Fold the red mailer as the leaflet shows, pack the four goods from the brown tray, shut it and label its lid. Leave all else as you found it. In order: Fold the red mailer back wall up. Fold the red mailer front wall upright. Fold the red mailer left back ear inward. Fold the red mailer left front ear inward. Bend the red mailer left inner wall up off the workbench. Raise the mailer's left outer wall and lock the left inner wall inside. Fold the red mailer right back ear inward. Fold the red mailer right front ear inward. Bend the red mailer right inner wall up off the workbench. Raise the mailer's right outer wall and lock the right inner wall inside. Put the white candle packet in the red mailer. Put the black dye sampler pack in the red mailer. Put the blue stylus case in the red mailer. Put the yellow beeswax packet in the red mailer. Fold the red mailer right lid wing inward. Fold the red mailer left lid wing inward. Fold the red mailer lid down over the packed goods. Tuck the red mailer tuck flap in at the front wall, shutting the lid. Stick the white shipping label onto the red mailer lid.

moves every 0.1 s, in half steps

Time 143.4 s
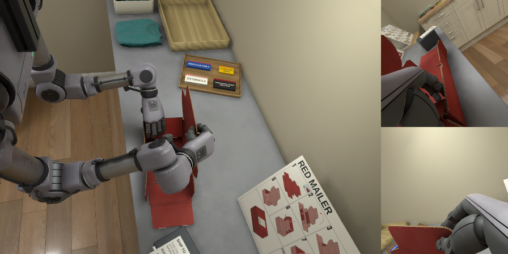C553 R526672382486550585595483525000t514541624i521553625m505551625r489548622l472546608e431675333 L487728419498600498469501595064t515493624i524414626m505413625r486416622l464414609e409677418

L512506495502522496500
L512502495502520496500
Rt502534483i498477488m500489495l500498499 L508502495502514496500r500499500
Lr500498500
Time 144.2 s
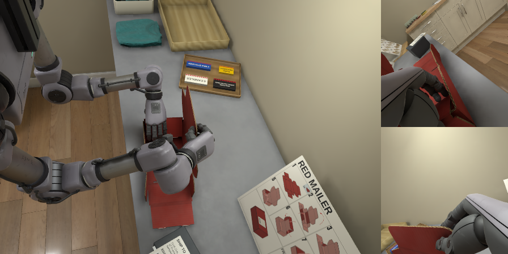C553 R526672382486550585595483526000t515541624i521553625m505551626r489548622l472545608e431675333 L490728418501600499484501599064t515493624i524414626m505414625r486414622l464414609e414676417

L501502506t500495500m500501500l501505500
L501500508500502500500t500495500r500505500l501505500
L501502506t500495500r500505500l501505500
L501502506t500496500r500500499l501505500
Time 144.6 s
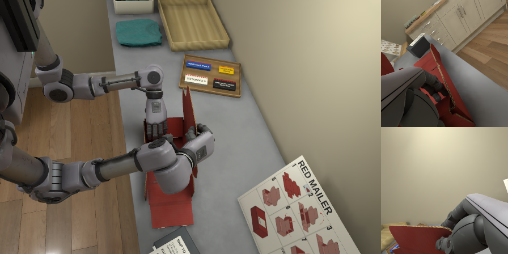C553 R526672382486550585595483526000t515541624i521553625m505551626r489548622l472545608e431675333 L490728419501600499485501599059t515488624i524413626m505414625r486418622l465420609e414677419

L499504506t500496500l501505500
L499504506t500496500l501505500
Rt502534482m500489494r500494497l499500500 L499504506i500499500m500501500l501505500
L497506508t500497500r500500501l501505500
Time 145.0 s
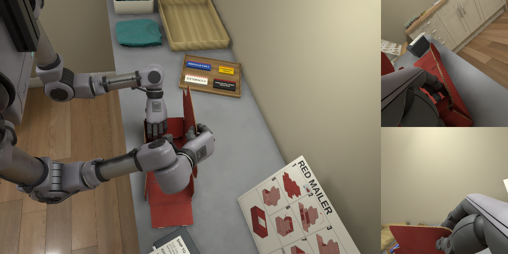C553 R526672382486550585595483525000t515541624i521553625m505551626r489548622l472545608e431675333 L491729420501600499485501599055t515483624i524412626m505413625r486417621l467427609e414677420

L497508508t500497500m500501500l501505500
Rl499501501 L497508506t500497500m500501500l501505500
L497508506t500497500r500501500l500499500
L497508506t500497500l500499500
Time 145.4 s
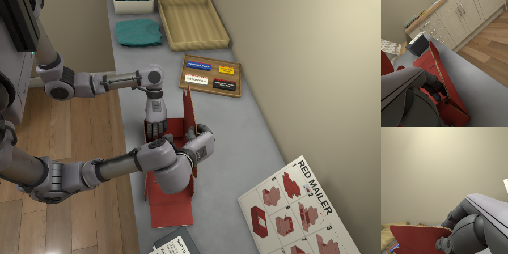C553 R526672382486550585595483525000t515541624i521553625m505551625r489548622l472546609e431675333 L490730422501600499485501599052t515480624i524412626m505413625r486417622l467429610e414677421

L497508506t500497500
L496506504t500497500
L496506504t500497500l500501500
L498506504l500501500
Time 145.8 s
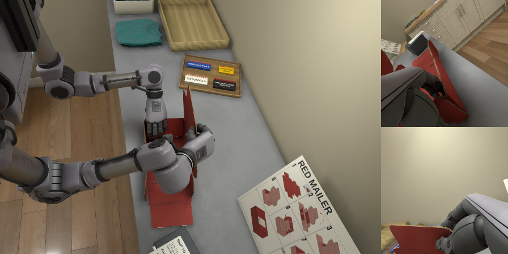C553 R526672382486550585595483525000t515541624i521553625m505551625r489548622l472546609e431675333 L490731423501600499485501599049t515477624i524412626m505413625r486417622l467427609e414677423

L498506504t500497500r500499500l500501500
Ll500501500
Lt499498500l500501500
L498502500t499497500l500501500
Ll500501500
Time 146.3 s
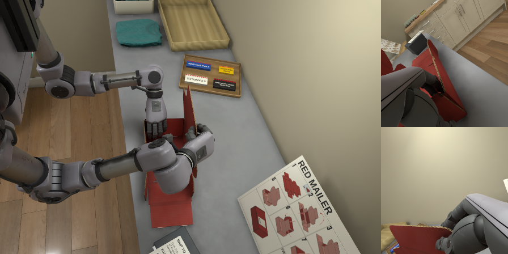C553 R526672382486550585595483525000t515541624i521553625m505551625r489548622l472546609e431675333 L490732423501600499485501599046t515473624i524412626m505413625r486417622l467427609e414677423

Lt500497500l500501500
Lt500497500l500501500
hold
Lt500498500l500501500
Lt500498500
hold
Lt501493500i499512500m500511500r501512500l501504500
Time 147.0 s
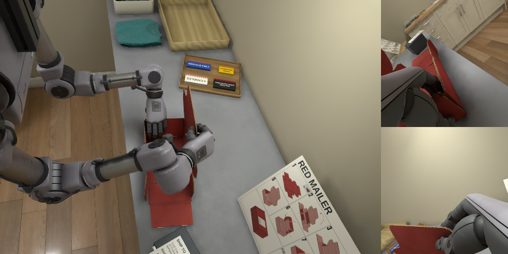C553 R526672382486550585595483525000t515541624i521553625m505551625r489548622l472546609e431675333 L490732423501600499485501599041t515468624i524412626m505413625r486417622l466427609e414677423

Lt503484498i499511501m500509502r501509502l502509501
Lt504478495i499507502m500508503r501508502
Lt505473491i499507501m500508502r501507502
L500502496500500500500t505473490i499507501m500510501r501509501
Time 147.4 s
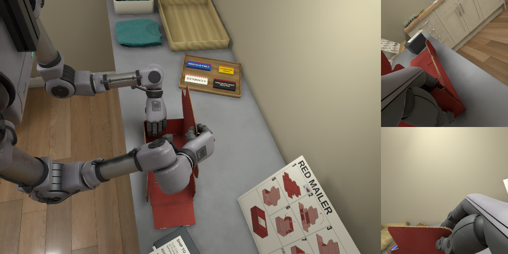C553 R526672382486550585595483525000t515540624i521553625m505551625r489549622l472547609e431675333 L490732424501600500485500599018t517456624i523422627m505424628r487427624l468432611e414677423

L500500496t503482492i499509500m500511499r501512499l501504499
Lt501493496i499508500m500512499r501513497
Lt499504499i499508500m500513498l501504499
hold
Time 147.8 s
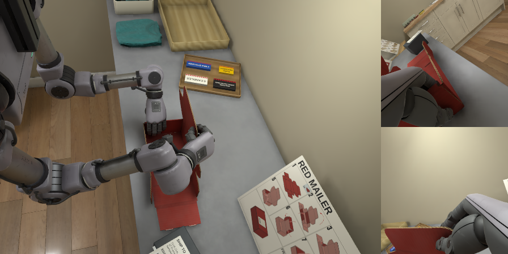C553 R526672382486551585595483526000t515540624i521553625m505551626r489549622l472547609e432675332 L490733423501600500486500599008t518456623i522431628m505433629r488435624l468436610e414677423

Lt498509502i499512498m500513496
Lt498508503i499514497
Li499516496m500509497
Lt500500501i499516495r500504499
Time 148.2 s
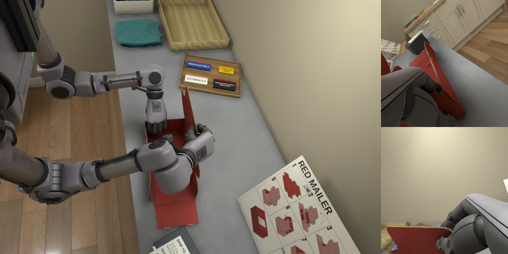C553 R526672382486550585595483526000t515541624i521553625m505551625r489549622l472547609e431675333 L491732423501600499485501599010t515466626i521442627m505442627r488441622l469437609e414677423

L496500504501500506500i499508497m500502499r500502500
L498498502498498520500t500498499i500498500m500498500r500499500
L502498502497498532500t500499499i500495501m500497501r500497501l500499500
L504496500497498534500m500497501r500497500
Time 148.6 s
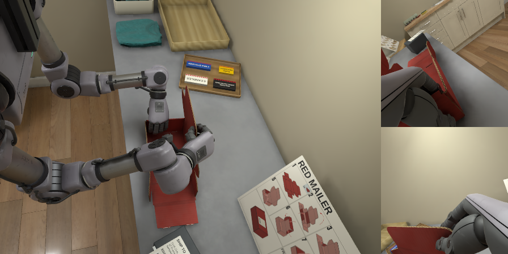C553 R526672382486550585595483526000t515541624i521553625m505551625r489549622l472547609e431675333 L490732423489599498484500599011t515466626i522440627m505440627r488441622l469437609e420676424

L504496496497496534500t500500499i500498500m500498500r500497500l500498500
L504498496497496534500t500501500i500498500m500498500
L506498495497496536500t501504499i500496499m500496499r500495500l499496500
L506498495495498535500t501506499i501494499m500494498r499493499l499493500
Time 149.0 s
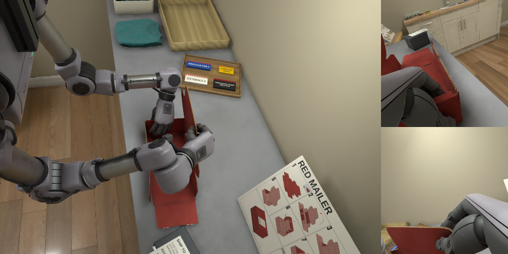C553 R526672382486550585595483526000t515540624i521553625m505551625r489549622l472547609e431675333 L491731422463593495482498598017t515469626i522437627m505437628r488437622l468435610e433672425

L504498496496498528500t500506498i500496499m500495497r499493499
L502498498499498516500r500495499l499498500
Lt499500500i500501500l500501500
Lt500498501m500501500
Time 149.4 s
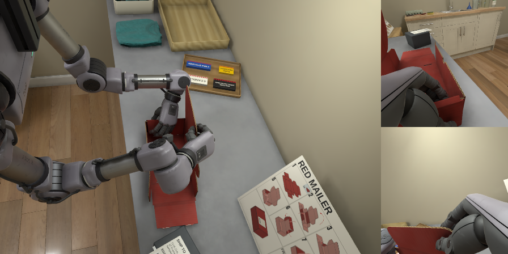C553 R526672382486550585595483526000t515540624i521553625m505551625r489549622l472547609e431675333 L492730422451587494481496598027t515475624i522434626m505431625r487429621l467430610e440670426

Lm500503501r500502500l500502500
Li500504499m500501500l500500499
Lt500496500i499507500m500499500r500504500l500500499
Lt500494500r500504500l500499500
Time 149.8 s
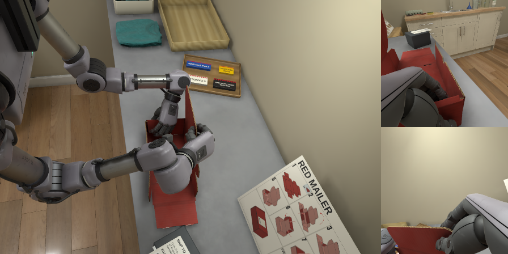C553 R526672382486550585595483526000t515540624i521553625m505551625r489549622l472547609e431675333 L492730422451587494481496598023t515472625i522436625m505432625r487430621l467430609e440670426

Li500500499r500499500
Lt500496499i500504499m500501500r500499500
Lt501489496i499507497m500503499r500501500
Lt502483494i499512497m500505499r500502500l500501500
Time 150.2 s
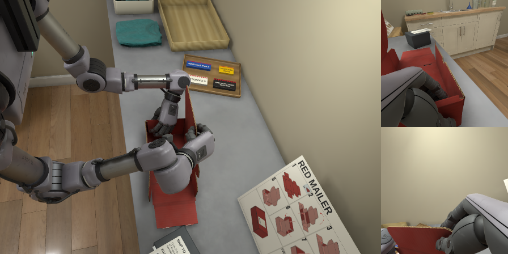C553 R526672382486550585595483526000t515541624i521553625m505551626r489549622l472547609e431675333 L491730422451587494481496598019t515469625i522438626m505432625r487432621l467429609e439670426

Lt502480493i499512496m500505499
Lr500502500
Ri498478489m500489495r500493496l500498499 L497502492t502482494m500502499l500501500
Li499509497
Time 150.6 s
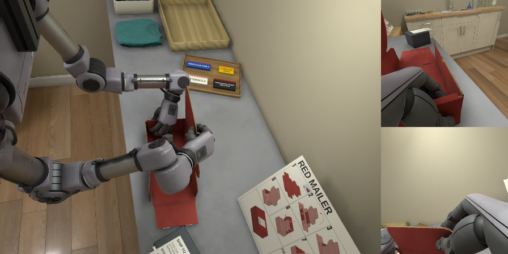C553 R526672382486550585595483526000t515540624i521553625m505551626r489549622l472547609e432675333 L491730422451587494481496598011t515466624i521442625m505437624r488434621l467430609e439670427

Lr500502500l500501500
Ll500501500
hold
L499500492r500502500l500501500
hold
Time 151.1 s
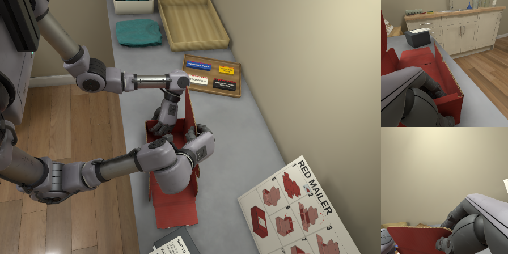C553 R526672382486550585595483526000t515541624i521553625m505551626r489549622l472547609e432675332 L491730422451587494481496598011t515466624i521442625m505438623r488436621l467432609e439670427

Ll500501500
L499500492r500502500
L499500492l500501500
Ll500501500
Lr500502499
Ll500501500
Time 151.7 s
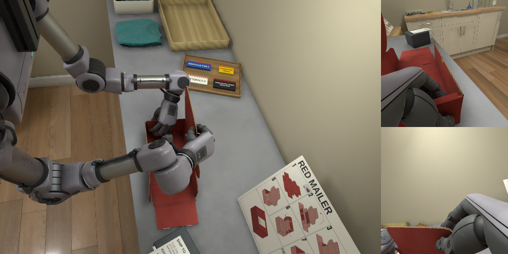C553 R526672382486550585595483526000t515540624i521553625m505551626r489549622l472547609e432675332 L491730422451587494481496598010t515465624i521442625m505438623r488439621l468433609e439670426

Ll500501500
Lr500501500
Ll500501500
Lt502484495
L499506494t502485495i499508497l500501500
L499512492l500501500
L499514492t501486495
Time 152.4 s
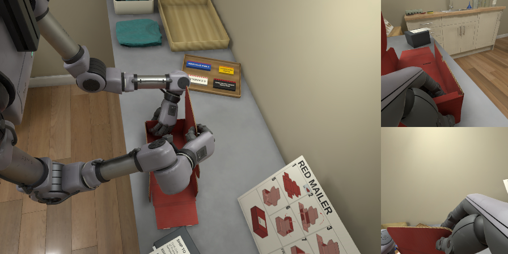C553 R526672382486551585595483526000t514541624i521553625m505551626r489549622l472547609e432675332 L491731422451587494481496598010t516465624i521442625m505438623r488439621l468435609e440669426

L497518490r500502499l500501500
L497520490i500506498r500501500
L495522490l500501500
L495524490i500505498
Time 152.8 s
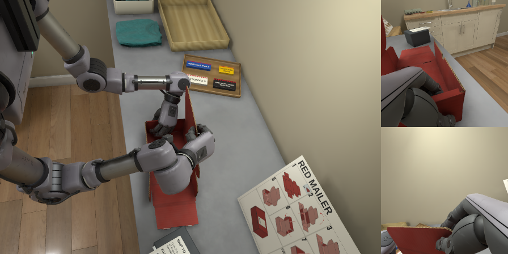C553 R527672382486550585595483526000t514541624i521553625m505551626r489549622l472547609e432675332 L492732422452588495482496598009t517465624i521445624m505438623r488440621l468436609e440669426

L493526491r500501500l500501500
L491528491
L489530489t500486495m500499501l500501500
L485532489r500501500
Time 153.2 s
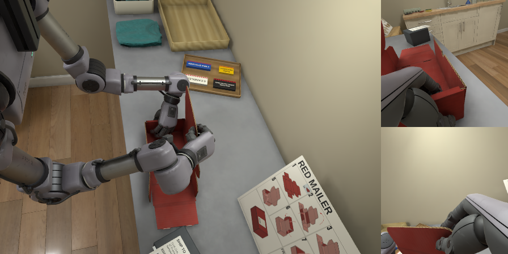C553 R527672382486550585595483526000t514541624i521553625m505551626r489549622l472547609e432675332 L492734422456590496482495598009t517466624i521446623m505438623r488441621l469437609e439670426

L485532489
L483530489l500501500
Rm500488494r500494497l499499499 Lr500501500
hold
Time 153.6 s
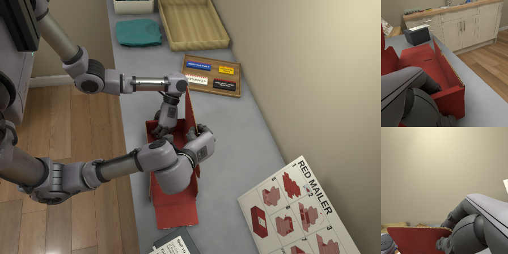C553 R527672382486550585595483526000t514541624i521553625m505551626r489549622l472547608e432675332 L493735422458591496482496598010t517466624i521446623m505437624r488442621l469438609e438670425

Ll500501500
Rl499500500 L483526489t500491498i500502500
L483522491t500498500i500501500l500499500
L485516491t500501500i500499500r500499500
L485510491m500499500r500498500l500498500
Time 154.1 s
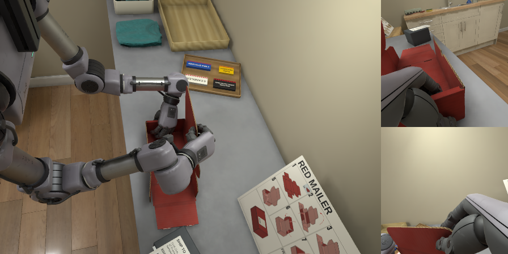C553 R527672382486550585595483526000t515541624i521553625m505551626r489549622l472548608e432675332 L493734421457590495481496598013t517469624i521446623m505437624r488442621l469437609e438670425

L487506493t500500499i500498500m500498500r500498500
L490502495i500498500m500498500r500498500l500498500
L490500497t501502499i500495500m500495500r500496500l499496500
L492496497t500507500i501487501m500492501r499490500l498492500
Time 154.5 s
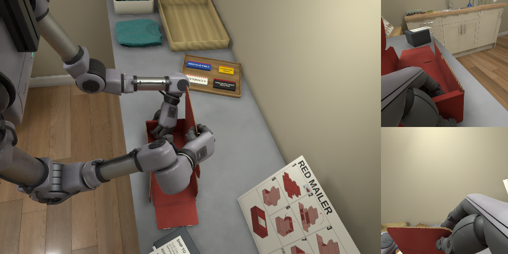C553 R527672382486551585595483526000t514541624i521553625m505551626r489549622l472548608e432675332 L492733421453588494481497598019t517471624i521442623m505433624r488438621l468434609e439670426

L494492499t499510500i501486502m500492501r499489501l498492500
L498490498t499507501i501489502r499491501
L502490500i501494501m500499500
L502488500t499500500
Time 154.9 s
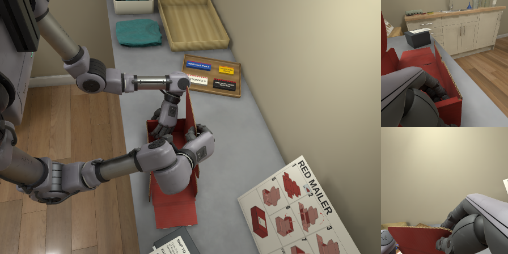C553 R526672382486551585595483526000t514541624i521553625m505551626r489549622l472548608e432675333 L492731421451587494481497598037t516480625i523429625m505427625r487428622l467427609e440670426

L500490500m500501500
hold
L498500500
hold
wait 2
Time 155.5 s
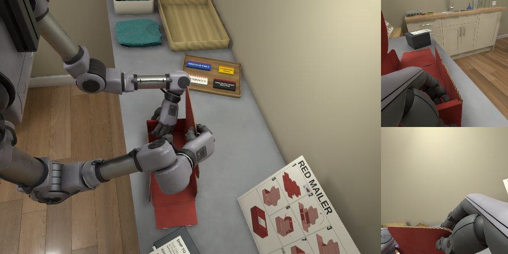C553 R526672382486550585595483526000t514541624i521553625m505551626r489549622l472548608e431675333 L492729421451587494481497598036t515479624i523428625m505427625r487428622l467427609e439670426

R498510500t501521491i499487494m500492496r500496498 L508498505501502486500t500498500i500503500m500502500r500503500l501503500
R500508500t500504499i500498499m500499499r500499500 L517496511500504474500t500496500i499505500m500505500r500505500l501505500
R500508500t500499500i500501500m500501500r500501500l500501500 L517496511501506470500t500496500i500505500r500505500l501505500
R502506500 L515496509502504474500t500496500i499505500m500505500r500506500l501505500
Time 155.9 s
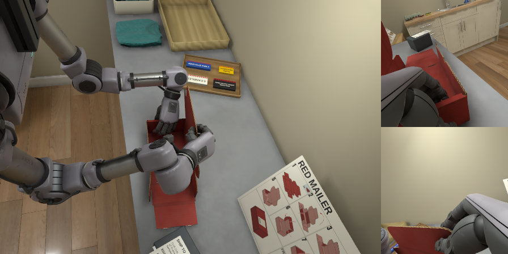C553 R527672382486551585595484526000t515538625i521555626m505553626r489550622l472548608e432675332 L496729423468595495484499599028t515475624i522433625m505432625r487433622l468432609e436671426

R502504498500500500500t499500500i500501500m500501500r500501500l500502500 L513496507500502480500t500496500i499505500m500505500r500506500l501505500
R504500496t499500500m500501500r500501500l500502500 L508498505501502488500i499506500m500505500r500506500l501505500
R503500494t500497499i500504499m500504499r500504500l499504500 L504500502t500496500i499506500m500505500r501506500l501505500
R503498492t500493499i501508499m500509499r499511500l499507500 L502502500500500498500t500496500i499506500m500505500r501506500l501505500
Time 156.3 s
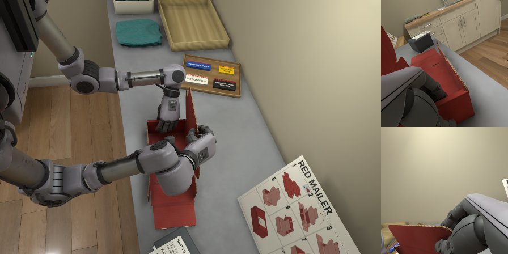C553 R528672381486551585595483526003t514537625i521556625m505554626r489552622l471550608e433675331 L497728424475597496485500599019t515472624i522439626m505437625r488439622l469437609e434672426

R503498490t500491499i501511499m500510499r499509499l498510501 Lt500496500i499506500m500505500r501506500l501505500
R505498484t500490500i501511500m500511500r499511500l497514501 Lt500496500i499506500m500505500r500501500l501505500
R507498469t500490500i501510500m500510500r499512500l497516501 Lt500496500i499506499m500505500l501505500
R510498455t500490501i501510501m500511501r499513500 Lt500496500i500505499m500505500l501505500
